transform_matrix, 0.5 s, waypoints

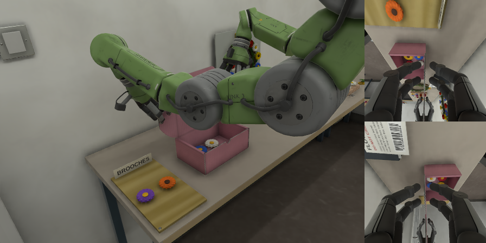R 600 -159 179, 0 48 -88, -100 1 0, 18, tips 18 -17 146, 18 17 146, -18 17 146, -18 -17 146. L 603 147 179, -1 -49 -87, 100 -1 0, 16, tips 19 16 147, 18 -16 147, -18 -17 147, -18 16 147. Base. Camera -17 548 516, 71 -55 -45, -64 -76 -8
right matrix: -0.009 -1.000 0.000 0.600 -0.875 0.008 0.484 -0.159 -0.484 0.005 -0.875 0.179; gripper: 0.018; thumb: 0.018 -0.017 0.146; index: 0.018 0.017 0.146; middle: -0.018 0.017 0.146; ring: -0.018 -0.017 0.146
left matrix: 0.009 1.000 -0.010 0.603 0.873 -0.012 -0.488 0.147 -0.488 -0.004 -0.873 0.179; gripper: 0.016; thumb: 0.019 0.016 0.147; index: 0.018 -0.016 0.147; middle: -0.018 -0.017 0.147; ring: -0.018 0.016 0.147
base: 0.000 0.000 0.000

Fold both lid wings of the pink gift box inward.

right matrix: -0.005 -1.000 0.006 0.601 -0.874 0.008 0.486 -0.150 -0.486 -0.003 -0.874 0.167; gripper: 0.002; thumb: 0.018 -0.009 0.146; index: 0.018 0.008 0.146; middle: -0.018 0.008 0.146; ring: -0.018 -0.008 0.146
left matrix: 0.010 1.000 -0.007 0.603 0.873 -0.012 -0.488 0.135 -0.488 -0.002 -0.873 0.166; gripper: 0.000; thumb: 0.019 0.006 0.147; index: 0.018 -0.007 0.147; middle: -0.018 -0.006 0.147; ring: -0.018 0.005 0.147
